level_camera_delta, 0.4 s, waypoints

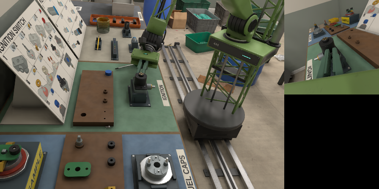R 40 484 768, -19 22 -96, -98 0 20, 8. Base. Camera 559, 6 59 80, 99 -11 0

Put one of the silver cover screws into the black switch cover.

R500500500502500500515 B500500500
